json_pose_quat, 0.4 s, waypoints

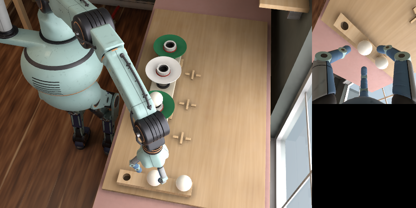R -515 -493 134, 0 1 -100, 28 -96 0, 71, tips 0 -44 146, 38 21 146, -38 22 146. Base. Camera -1001 -625 1187, 57 14 -81, 23 -97 -1
{"arm": {"position": [-0.515, -0.493, 0.134], "rotation": [0.003, -0.990, -0.141, -0.002], "gripper": 0.071, "thumb": [0.000, -0.044, 0.146], "index": [0.038, 0.021, 0.146], "middle": [-0.038, 0.022, 0.146]}, "base": [0.000, 0.000, 0.000]}

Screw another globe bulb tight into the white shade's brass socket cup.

{"arm": {"position": [-0.515, -0.498, 0.072], "rotation": [-0.002, -0.989, -0.145, 0.002], "gripper": 0.072, "index": [0.038, 0.022, 0.147]}}
